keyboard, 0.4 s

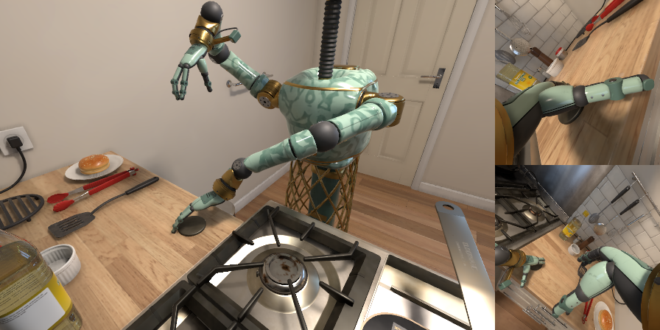R -140 129 639, 0 100 0, -63 0 -78, 81, tips 13 -10 103, 18 89 104, 3 90 105. L -146 462 500, -16 98 -7, 91 18 38, 81, tips 92 12 55, 20 -108 94, 3 -113 98. Camera 452, -2 48 88, 100 3 0

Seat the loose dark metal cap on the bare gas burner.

L> d26 r2 w10 i1 q2 l2 index 1 0 0 middle 1 6 2
